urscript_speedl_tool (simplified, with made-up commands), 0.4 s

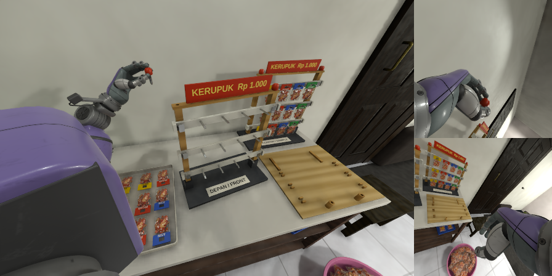R 482 100 -89, 3 100 5, 57 -6 82, 30, tips 15 24 124, 21 69 125, 3 69 125, -12 70 121. L -189 103 465, 96 -27 0, 13 48 -87, 18, tips 14 -28 124, 24 -61 125, 6 -60 126, -10 -43 56. Base. Head 42 38. Camera 1277, 0 62 79, 100 0 0

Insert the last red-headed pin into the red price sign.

right: speedl(in_tool([0.000, 0.000, 0.000, 0.00, 0.00, 0.00]), a=5)
right: rq_move(175)
right: set_thumb([0.000, 0.000, 0.000])
right: set_index([0.000, 0.000, 0.000])
right: set_middle([0.000, 0.000, 0.000])
right: set_ring([0.000, 0.000, 0.000])
left: speedl(in_tool([0.000, 0.000, 0.000, 0.00, 0.00, 0.00]), a=5)
left: rq_move(248)
left: set_thumb([0.000, 0.000, 0.000])
left: set_index([0.000, 0.000, 0.000])
left: set_middle([0.000, 0.000, 0.000])
left: set_ring([0.000, 0.000, 0.000])
set_base([0.065, -0.138, 0.207])
set_head([0.00, 0.00])
